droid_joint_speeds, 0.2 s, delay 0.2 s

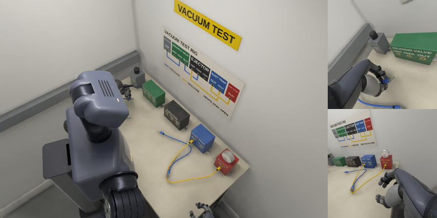R joints -22 31 13 108 94 -67 -22, 350 -232 133, -18 72 -67, 93 35 13, 26, tips 15 26 125, 24 67 125, 6 68 125, -10 40 66, -21 39 60. L joints -36 15 48 123 19 -77 47, 220 547 112, 8 -14 -99, -30 -95 11, 7, tips 14 -35 124, 24 -57 126, 6 -56 125, -10 -42 56, -22 -42 51. Torso joints 871. Base. Camera 117 -436 1246, 20 57 -79, 95 -33 1

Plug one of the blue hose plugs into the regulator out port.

[0.00, 0.00, 0.00, 0.00, 0.00, 0.00, 0.00, 0.73, 0.000, 0.000, 0.000, 0.000, 0.000, 0.000, 0.000, 0.000, 0.000, 0.000, 0.000, 0.000, 0.000, 0.000, 0.000, 0.28, 0.19, 0.18, -0.51, -0.23, -0.22, 0.30, 1.00, 0.000, 0.000, 0.000, 0.000, 0.000, 0.000, 0.000, 0.000, 0.000, 0.000, 0.000, 0.000, 0.000, 0.000, 0.000, 0.000, 0.000, 0.000, 0.00]
